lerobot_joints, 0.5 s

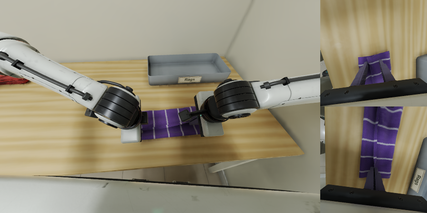R joints 99 41 -105 136 68 -79 1, 378 -122 31, 34 4 -94, 93 12 34, 2. L joints 104 28 -108 137 72 -82 28, 348 99 32, 34 5 -94, 93 12 34, 42. Torso joints 275. Base. Head 3 53. Camera 144 4 436, 60 3 -80, 5 -100 0
{"right_j1.pos": 98.9, "right_j2.pos": 40.5, "right_j3.pos": -104.6, "right_j4.pos": 136.1, "right_j5.pos": 68.1, "right_j6.pos": -78.9, "right_j7.pos": 1.3, "right_grip.pos": 2, "left_j1.pos": 104.0, "left_j2.pos": 27.6, "left_j3.pos": -108.1, "left_j4.pos": 136.8, "left_j5.pos": 72.1, "left_j6.pos": -82.2, "left_j7.pos": 28.4, "left_grip.pos": 33, "t1.pos": 274.7, "forward.pos": 0.0, "left.pos": 0.0, "turn_left.pos": 0.0, "pan.pos": 3.0, "tilt.pos": 52.7}

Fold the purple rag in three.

{"right_j1.pos": 101.2, "right_j2.pos": 40.8, "right_j3.pos": -101.5, "right_j4.pos": 134.0, "right_j5.pos": 78.0, "right_j6.pos": -80.2, "right_j7.pos": -2.8, "right_grip.pos": 60, "left_j1.pos": 105.5, "left_j2.pos": 30.1, "left_j3.pos": -104.2, "left_j4.pos": 134.9, "left_j5.pos": 81.0, "left_j6.pos": -81.5, "left_j7.pos": 22.4, "left_grip.pos": 63, "t1.pos": 274.7, "forward.pos": 0.0, "left.pos": 0.0, "turn_left.pos": 0.0, "pan.pos": 3.0, "tilt.pos": 52.6}
